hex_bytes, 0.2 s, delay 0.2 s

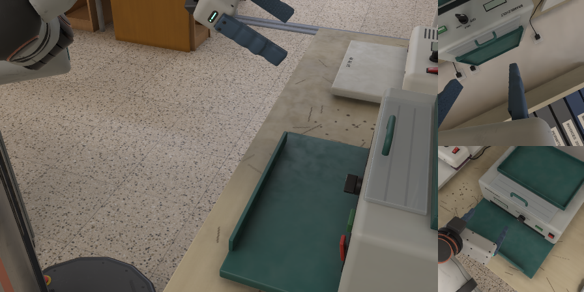R 93 232 652, 84 53 -6, 19 -20 96, 93. Camera 569, 0 58 81, 100 0 0

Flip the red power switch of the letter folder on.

6C07468598E07FCCA8DDA
